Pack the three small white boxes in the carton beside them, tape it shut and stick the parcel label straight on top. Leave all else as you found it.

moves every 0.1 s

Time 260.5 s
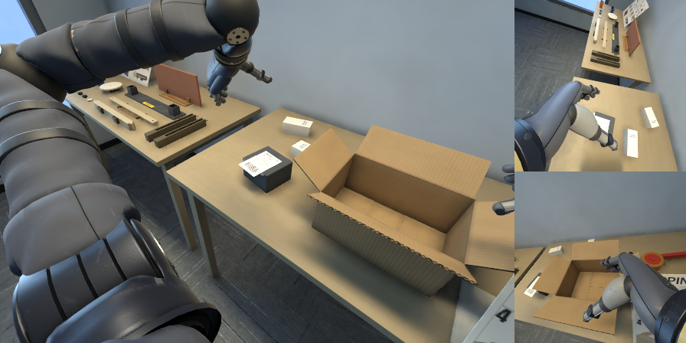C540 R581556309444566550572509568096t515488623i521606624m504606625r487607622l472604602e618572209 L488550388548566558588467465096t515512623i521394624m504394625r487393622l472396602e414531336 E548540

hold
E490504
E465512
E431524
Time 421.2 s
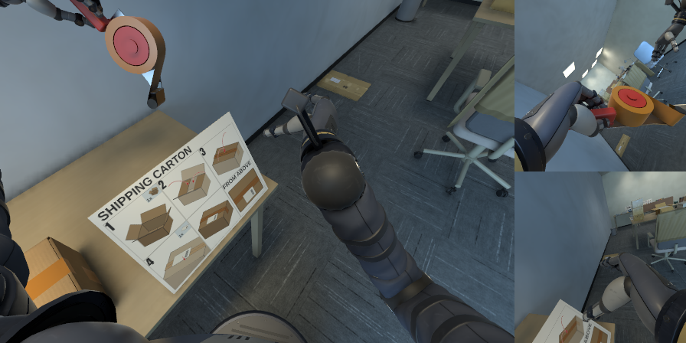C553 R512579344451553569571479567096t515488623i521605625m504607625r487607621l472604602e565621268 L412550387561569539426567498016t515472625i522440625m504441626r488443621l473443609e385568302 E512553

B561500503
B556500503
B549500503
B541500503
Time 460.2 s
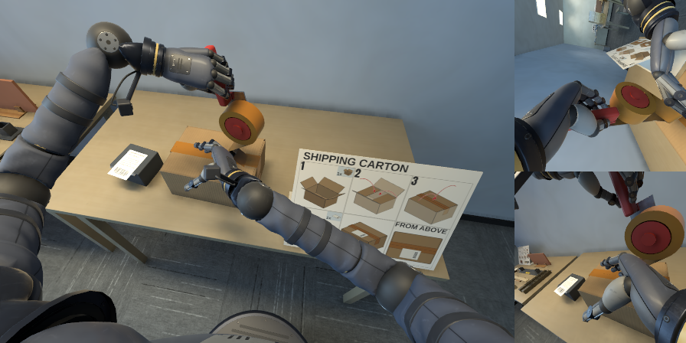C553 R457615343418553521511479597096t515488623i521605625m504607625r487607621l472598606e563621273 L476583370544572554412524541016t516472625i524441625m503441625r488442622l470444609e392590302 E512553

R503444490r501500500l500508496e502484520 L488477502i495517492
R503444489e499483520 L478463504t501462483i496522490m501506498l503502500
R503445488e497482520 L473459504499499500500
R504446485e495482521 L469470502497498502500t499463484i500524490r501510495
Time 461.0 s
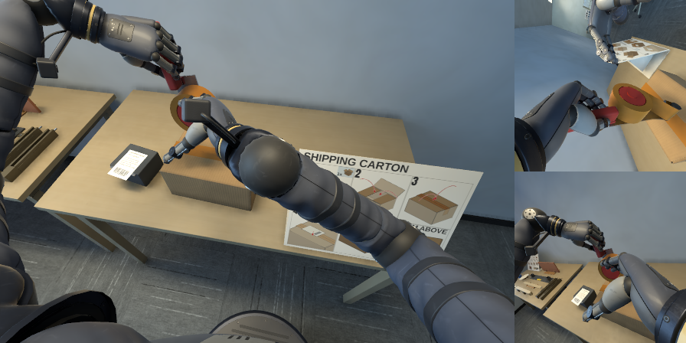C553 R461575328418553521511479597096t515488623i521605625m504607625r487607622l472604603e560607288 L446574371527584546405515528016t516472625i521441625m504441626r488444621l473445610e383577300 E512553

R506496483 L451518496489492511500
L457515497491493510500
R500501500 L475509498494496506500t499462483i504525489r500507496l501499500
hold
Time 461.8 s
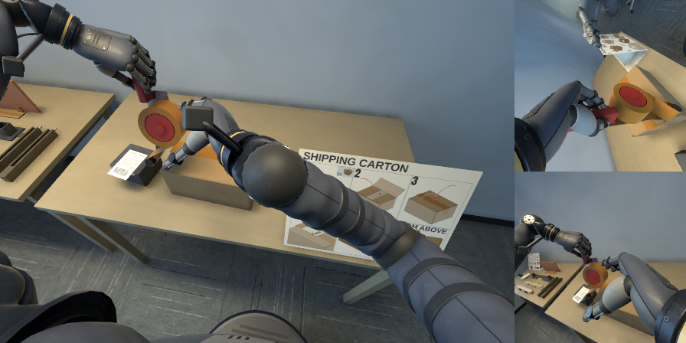C553 R462574326418553520511479597096t515488623i521605625m504607625r487607622l472604603e560608288 L431579370513592538402507519016t515472625i523442625m504441626r488443621l472444609e378573295 E512553

L500498498i497519491l499502500
hold
hold
L501498499i500522490l501500500
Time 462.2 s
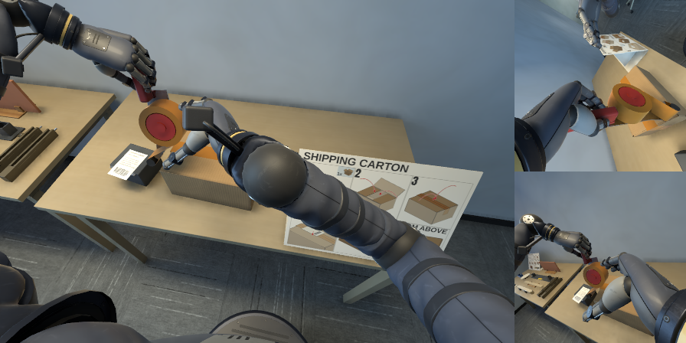C553 R462574326418553520511479597096t515488623i521605625m504607625r487607622l472604603e560608288 L431579369514592538402507519016t515472625i519441625m504441626r487443621l471444609e378573295 E512553

hold
Li502523489
Li503524489l500501500
hold
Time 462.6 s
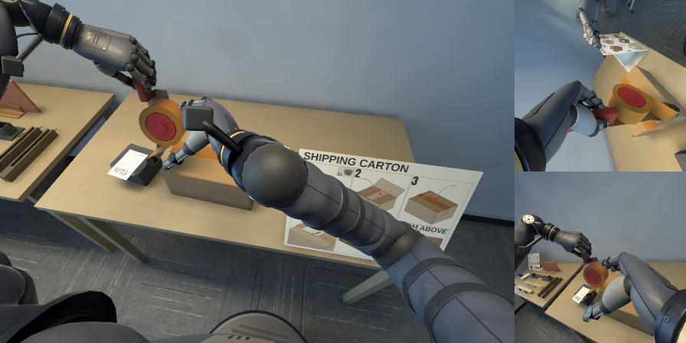C553 R462574326418553520511479597096t515488623i521605625m504607625r487607622l472604603e560608288 L431579369514592538402507519016t514472625i521441625m504441626r487443621l471444610e378573295 E512553

Li501522490 B501500495
Lt500460482i497518492l501501499 B503500487
Li499519491 B506500478
Li502523489 B508500469
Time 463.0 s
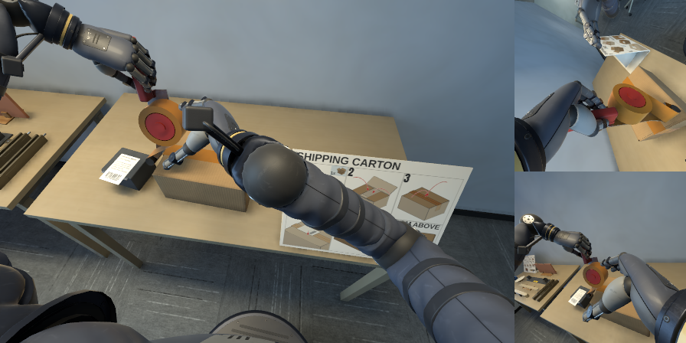C553 R462574326418553521511479597096t515488623i521605625m504607625r487607622l472604603e560608289 L431579369514591538402507519016t513472625i521441625m504441626r487443621l471444609e377573294 E512553

R503500501 L503499501i500521490l502502499 B511500460
Li498519491 B513499452
Lt501460482i497517492 B514499445
B516499439
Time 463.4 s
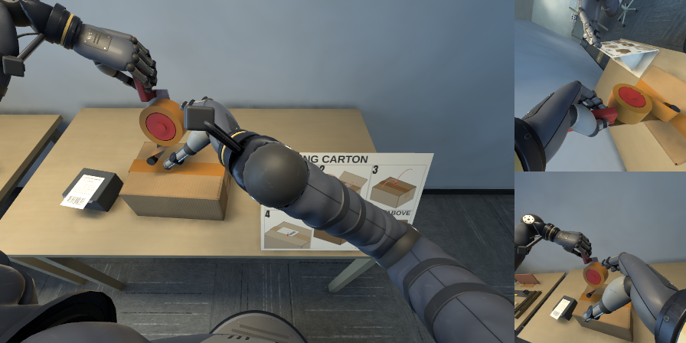C553 R463574326418553520511479597096t515488623i521605625m504607625r487607622l472604603e559608289 L431579369514592538402507519016t513472625i520441625m504441626r487443621l471444609e376573292 E512553

L502498499i500522490 B518499433
Li499520491 B519499428
R502500500 B520499424
Lt502460482i497519492 B521498420
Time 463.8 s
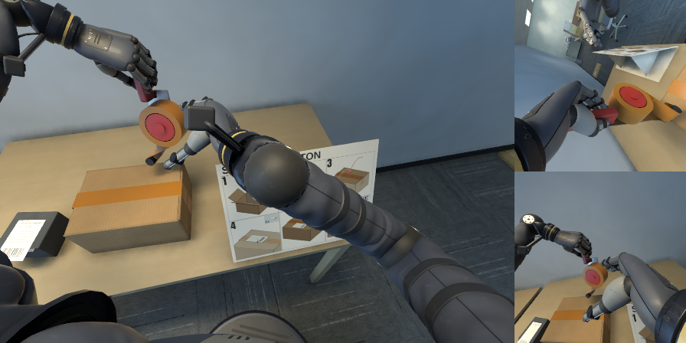C553 R463574326418553520511479597096t515488623i521605625m504607625r487607622l472604603e559608289 L432579369514592538402507519016t514472625i523441625m504441626r488443621l472443609e376573290 E512553

B522498418
B522498418
Li499521490m500506497 B522498418
B522498418
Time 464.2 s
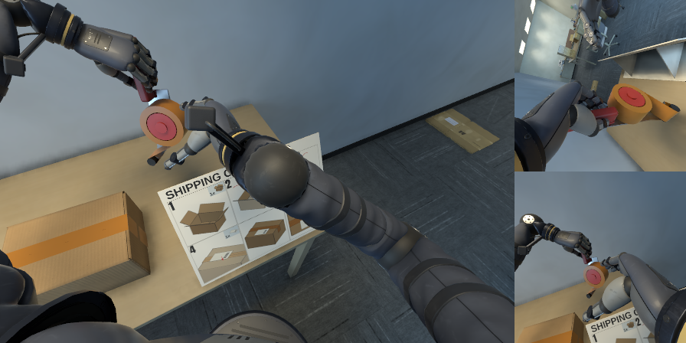C553 R463574326418553520511479597096t515488623i521605625m504607625r487607622l472604603e559608289 L432579369514592538402507519016t514472625i520441625m504441626r487443621l471444609e376573290 E512553

B521498421
R501499499 B520498424
B519498427
B518499432
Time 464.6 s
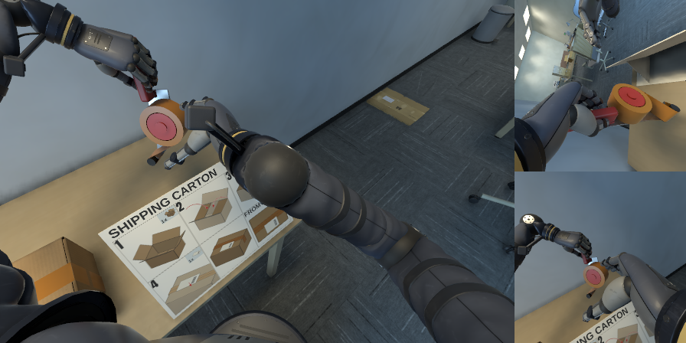C553 R463574326418553520511480597096t515488623i521605625m504607625r487607622l472604603e559608288 L431579369514592538402507519016t514472625i520441625m504441626r487443621l471444609e376573291 E512553

B517499438
B515499444
B513499451
B511499459
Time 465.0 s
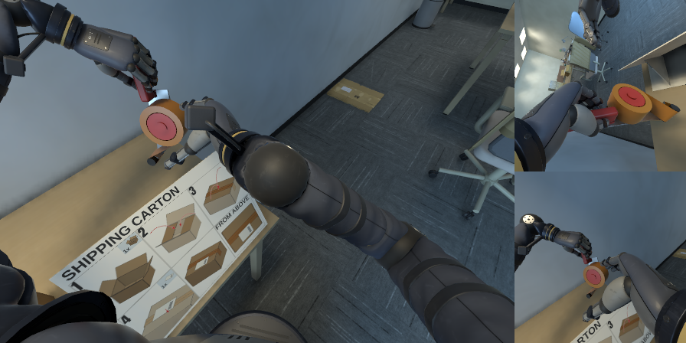C553 R463574326418553520511480597096t515488623i521605625m504607625r487607622l472604603e559608288 L431579369513592538402507519016t514472625i520441625m504441626r487443621l471444609e377573292 E512553

R499499498 L499497497l502501500 B509499467
B506499476
L498498498 B504500485
R498500498
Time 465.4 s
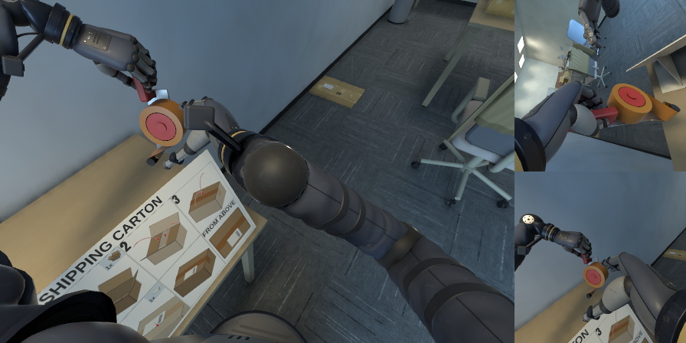C553 R462574326418553520511479597096t515488623i521605625m504607625r487607622l472604603e560608288 L431579369513592538402507519016t514472625i520441625m504441626r487443621l472443609e378573294 E512553

R499500498
L499498498
hold
hold
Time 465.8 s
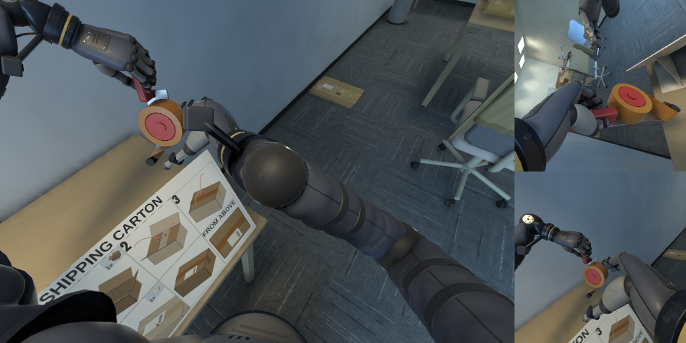C553 R462574326418553520511479597096t515488623i521605625m504607625r487607622l472604603e560608288 L431579369514592538402507519016t514472625i520441625m504441626r487443621l472443609e378573295 E512553

hold
hold
R500499499
hold
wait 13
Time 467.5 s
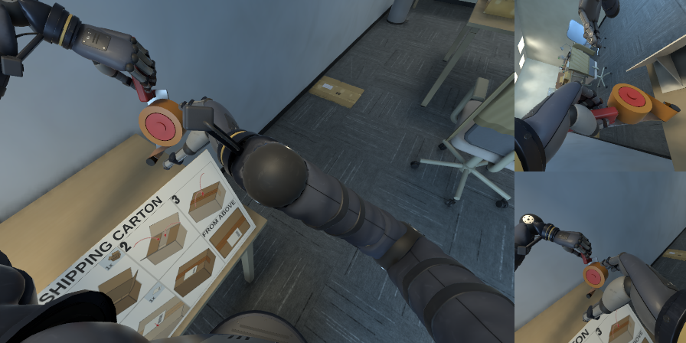C553 R462574326418553520511479597096t515488623i521605625m504607625r487607622l472604603e560608288 L431579369514592538402507519016t514472625i520441625m504441626r487443621l472443609e378573295 E512553

L485510489495503502500
L470523479491506504500
L463528474490507506500t503461482l500501500
L463527474489507506500
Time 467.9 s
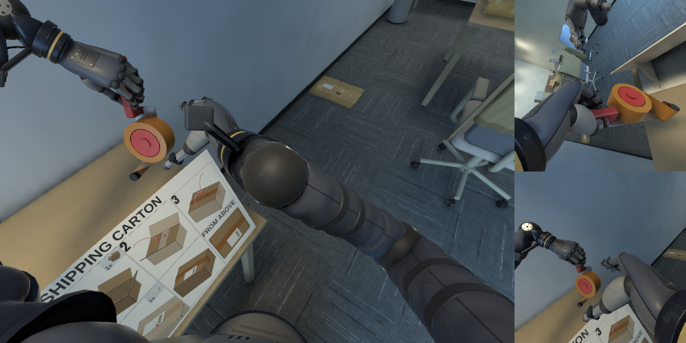C553 R462574326418553520511479597096t515488623i521605625m504607625r487607622l472604603e560608288 L421588362511595528403504525016t514472625i520440625m504441626r487443621l472444609e374572289 E512553

L464527475489507505500
L465528475489508505500
L465528475489508506500
L465528475488507506500
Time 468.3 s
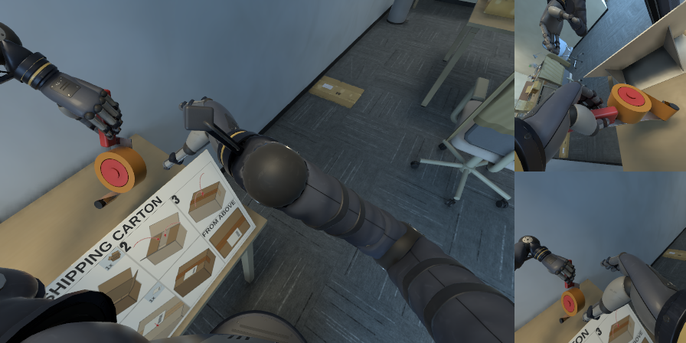C553 R462574326418553520511479597096t515488623i521605625m504607625r487607622l472604603e560608288 L405600351506599512406501535016t515471625i520440625m504441626r487443621l472444609e370570283 E512553

L465528475488507506500
L465528475489507506500
L465528475489507506500
L466528475489507506500
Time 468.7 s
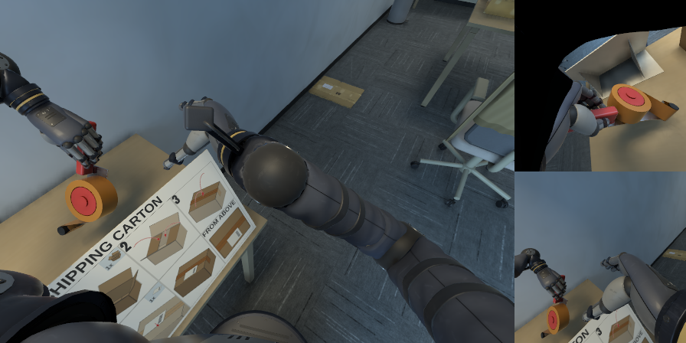C553 R462574326418553520511479597096t515488623i521605625m504607625r487607622l472604603e560608288 L390613339498600496411500545016t515471625i520440625m504441626r487443621l472444609e368569279 E512553

L471529479490506505500
L477530484492505504500
L487533490495503503500
L496534497
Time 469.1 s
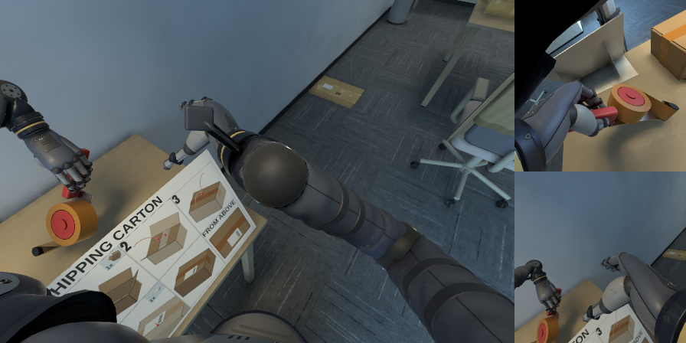C553 R462574326418553520511479597096t515488623i521605625m504607625r487607622l472604603e560608288 L379627332492599486414500551016t515471625i520440625m504441626r487443621l472444609e368572278 E512553

L503532503
L506529507t501461482i500523490m501507497r501507497
L507527510
L507526511
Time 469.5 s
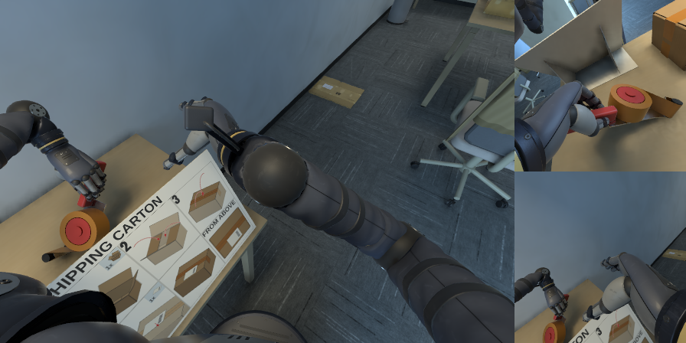C553 R462574326418553521511479597096t515488623i521605625m504607625r487607622l472604603e560608288 L380641335491598485414500551016t515470624i516439625m504440626r487443621l472444609e372580282 E512553

L507527511t501463483i504527488l499501500e514515515
L507528511e514513515
L505528509
L504527506t499463483i500524489m500508496l501500499
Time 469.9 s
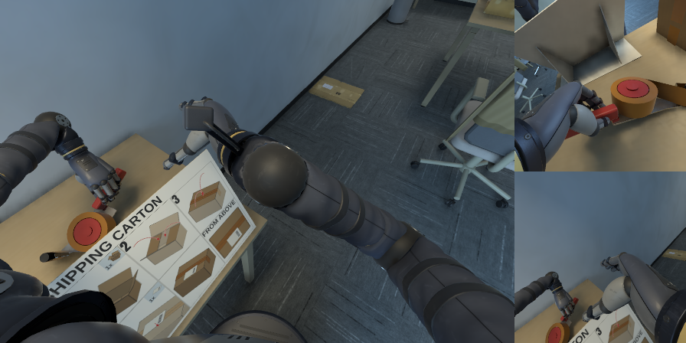C553 R462574326418553521511479597096t515488623i521605625m504607625r487607622l472604603e560608288 L383653339490598484414500551016t517470624i520439626m504440626r488443621l470443610e379586289 E512553

L503527504
L502527504i497521491l503502499
L502524503t497460482i493513495m500506497l503505499
L502519502
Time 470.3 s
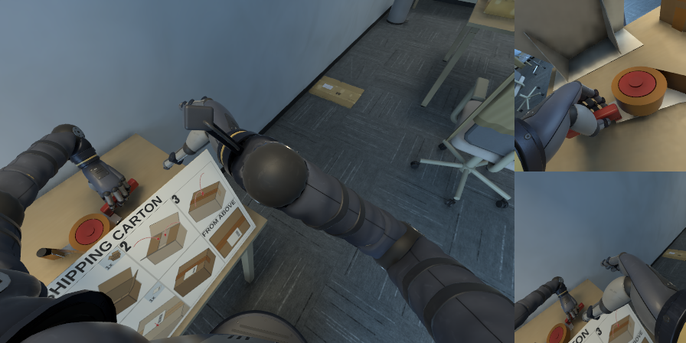C553 R462574326418553521511479597096t515488623i521605625m504607625r487607622l472604603e560608288 L384664341490598484414500551016t516472625i524441625m504441625r487442622l471441610e385591294 E512553

L501511501i496516493r501510496l504505498
Lt498461483i497518493
L500500500
Li498518493l502502499
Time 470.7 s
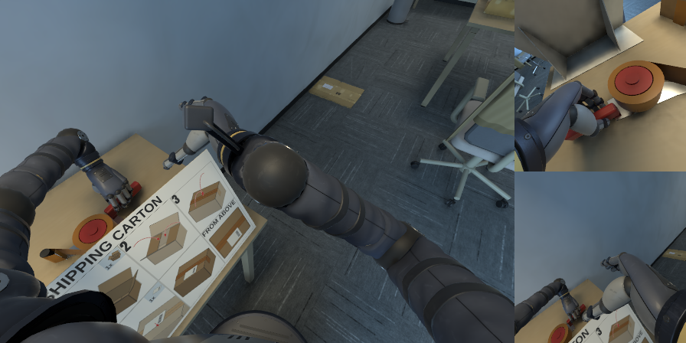C553 R462574326418553520511479597096t515488623i521605625m504607625r487607622l472604603e560608288 L384667341491598484414500551016t515472625i522441625m503441625r487442622l472443609e387592295 E512553

hold
Lr502510496l501501500
L500500501
L499500502
hold
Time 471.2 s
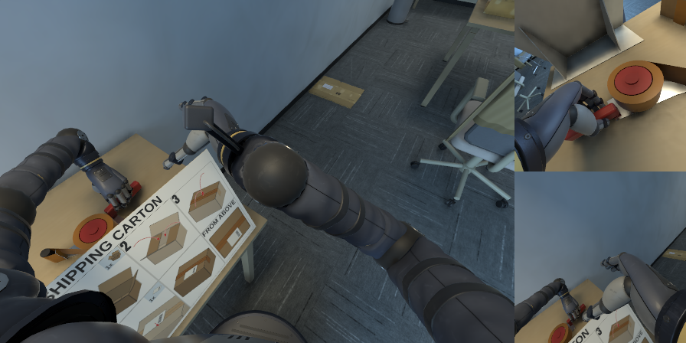C553 R462574326418553521511479597096t515488623i521605625m504607625r487607622l472604603e560608288 L384667342491598484414500551016t515472625i521441625m503441625r488442622l472443609e387592296 E512553

hold
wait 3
Lt499479494i500510497m500503499r501505498l500501500
Lt501500500i500501500m500501500r500501500l500500501
Lt500501500i500499500m500498500r500498500l500498500
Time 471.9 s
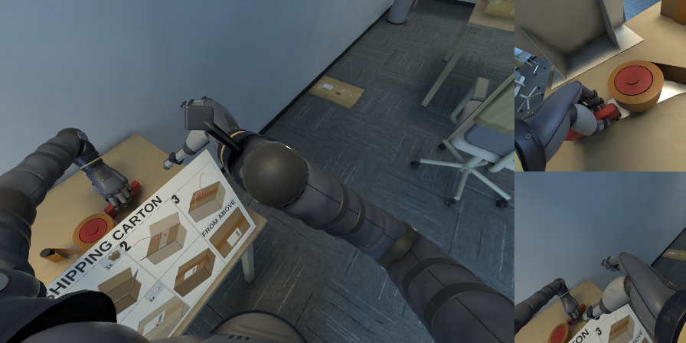C553 R462574326418553520511479597096t515488623i521605625m504607625r487607622l472604603e560608288 L384667342491598485414500551019t516474625i522440625m503441626r488442622l472443610e387592296 E512553

L500501500t500502500i499497500m500497500r500497500l500497500
Lt499502500i500496500m500496500r500496500l500495499
Lt499505499i500492500m500491500r500490500l500491500
Lt500510499i500486500m500486500r500488500l500484500
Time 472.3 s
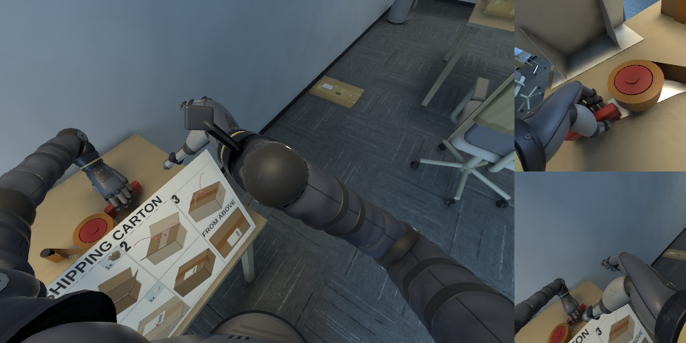C553 R462574326418553520511479597096t515488623i521605625m504607625r487607622l472604603e560608288 L384667342491598485414500551030t515478625i521433625m503433625r488434622l472435609e387592295 E512553

Lt500507499m501488500r500490500l500486500
Lr500491500l501490500
hold
Lt500499500
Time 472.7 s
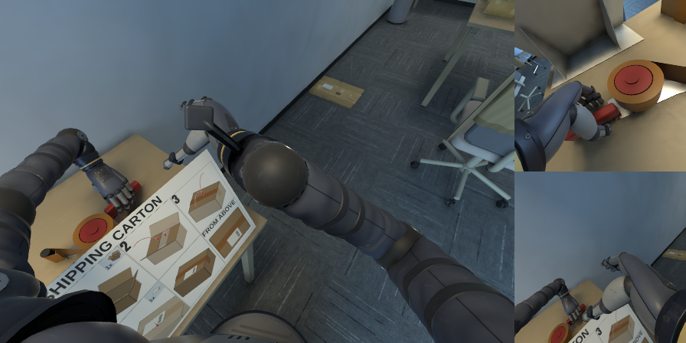C553 R462574326418553520511479597096t515488623i521605625m504607625r487607622l472604603e560608288 L384667342491598485414500551045t515484624i521424625m504424626r488423622l473422610e387592295 E512553

hold
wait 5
L500499499
hold
hold
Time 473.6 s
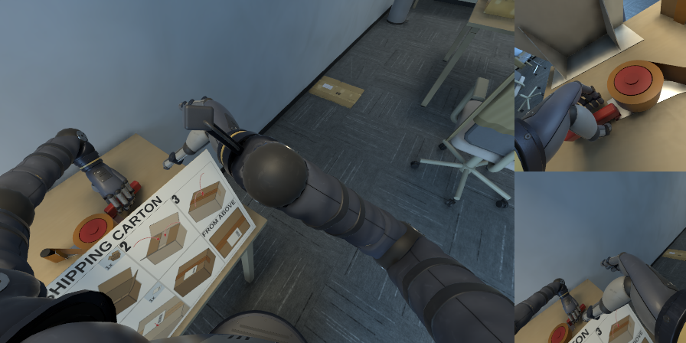C553 R462574326418553520511479597096t515488623i521605625m504607625r487607622l472604603e560608288 L384667341491598485414500551044t515483624i521424625m504424626r488423622l473421610e387592295 E512553

hold
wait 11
L501482501
L502464502
L503456501500499500500
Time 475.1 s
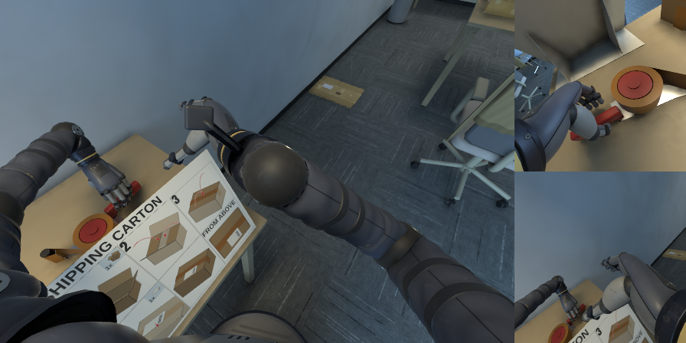C553 R462574326418553520511479597096t515488623i521605625m504607625r487607622l472604603e560608288 L384659342491598485414500551044t515483624i521424625m504424626r488423622l473421610e383590293 E512553

L506457500499497499500
L513460501498492497500
L520463501497487495500
L524465500496484494500e489489490
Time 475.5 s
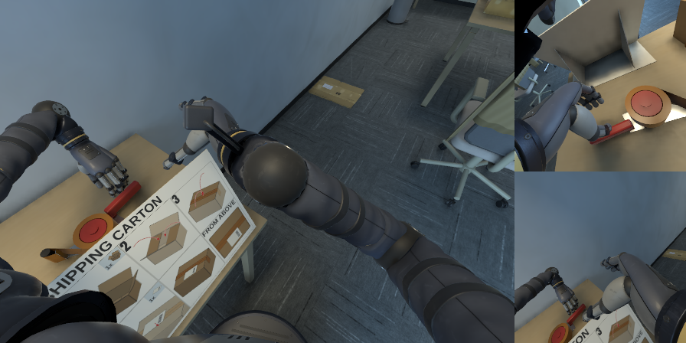C553 R462574326418553520511479597096t515488623i521605625m504607625r487607622l472604603e560608288 L390642342496598482409504541044t515483624i521424625m504424626r488423622l473421610e378585288 E512553

L527465500496482493500
L528465499496481493500
L528465499496482493500
L527465500496482493500
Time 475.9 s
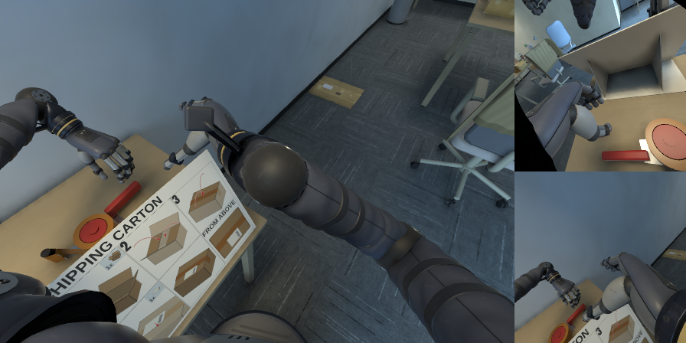C553 R462574326418553520511479597096t515488623i521605625m504607625r487607622l472604603e560608288 L402627342510597478402514516044t515483624i521424625m504424626r488423622l473421610e373580283 E512553

L527466500496481493500
L528466500496481493500
L528465499496482493500
L528465499496482493500e487472483
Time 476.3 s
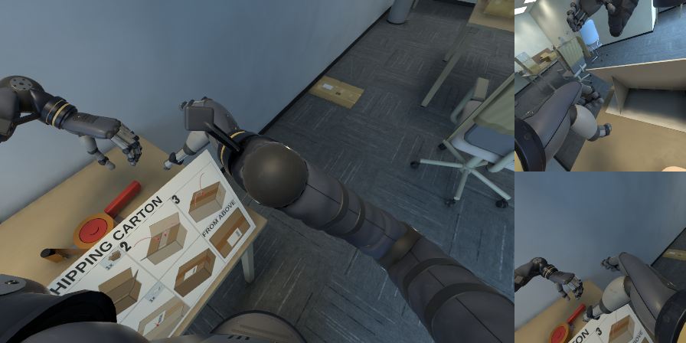C553 R462574326418553520511479597096t515488623i521605625m504607625r487607622l472604603e560608288 L414612342526594477404523488044t515483624i521424625m504424626r488423622l473421610e368573276 E512553

L527465499497481493500
L527466500497481493500
L528466500496481493500
L528466499496482493500
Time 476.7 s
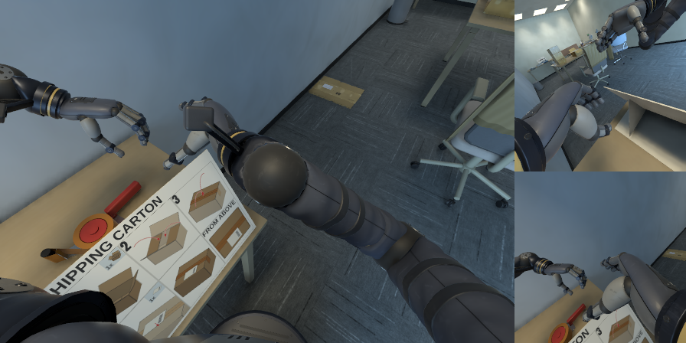C553 R462574326418553520511479597096t515488623i521605625m504607625r487607622l472604603e560608288 L427597342540589481413531461044t515483624i521424625m504423626r488423622l473421610e363556270 E512553

L526468499497483494500e499450487
L516480500498489496500
L505493501500495498500
hold
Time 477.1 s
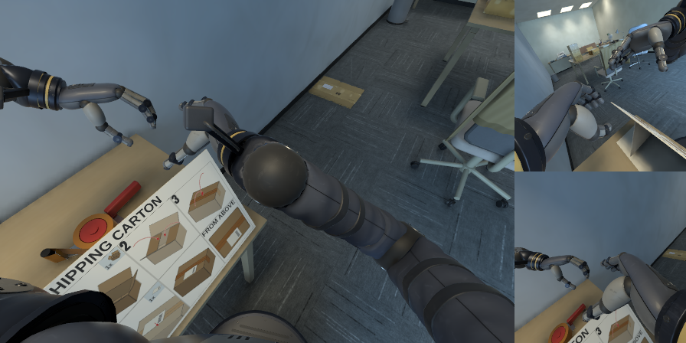C553 R462574326418553521511479597096t515488623i521605625m504607625r487607622l472604603e560608288 L434588341548586485423534446044t515483624i521424625m504423626r488423622l473421610e363543266 E512553

hold
hold
hold
hold
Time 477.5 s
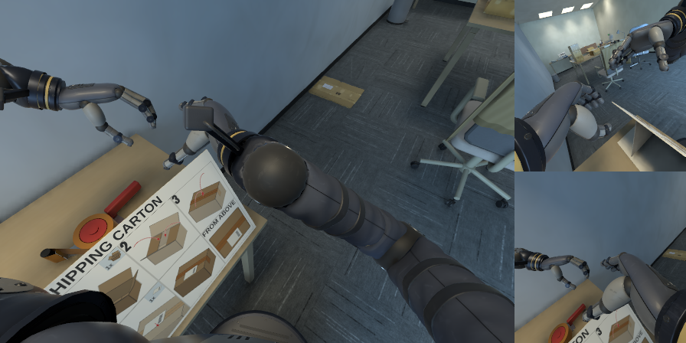C553 R462574326418553520511479597096t515488623i521605625m504607625r487607622l472604603e560608288 L434588342549586485423534446044t515483624i521424625m504423626r488423622l473421610e363543266 E512553

hold
B496500499
B488500496
B478500493
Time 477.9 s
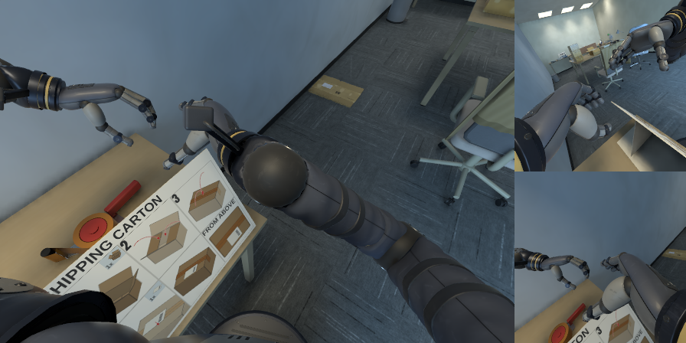C553 R462574325418553520511480597096t515488623i521605625m504607625r487607622l472604603e560608287 L434588341549586485423534446044t515483624i521424625m504423626r488423622l473421610e363542265 E512553

B469500490
B460500488
B453501485
B446501482
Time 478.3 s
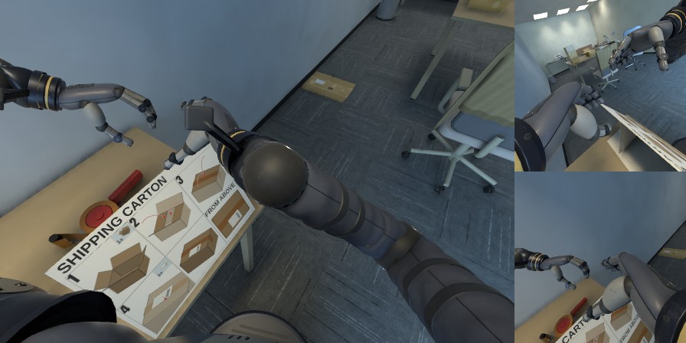C553 R462574326418553520511479597096t515488623i521605625m504607625r487607622l472604603e560608288 L434588341549586485423534446044t515483624i521424625m504423626r488423622l473421610e363543266 E512553

B440501481
B436501481
B433501479
B430501478
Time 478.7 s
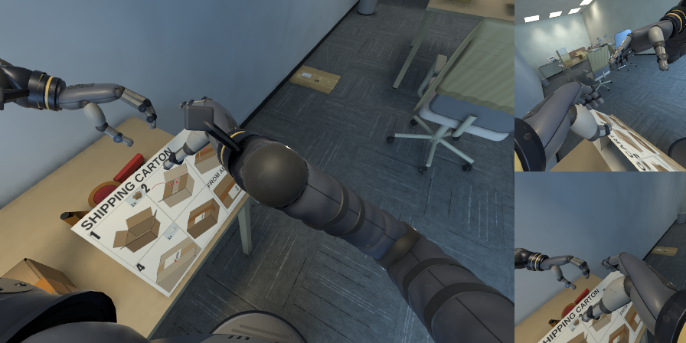C553 R462574326418553520511479597096t515488623i521605625m504607625r487607622l472604603e560608288 L434588342548586485423534446044t515483624i521424625m504423626r488423622l473421610e363543266 E512553

B429502477
B431502477
R501500500 L501500500 B433501479
B436501481
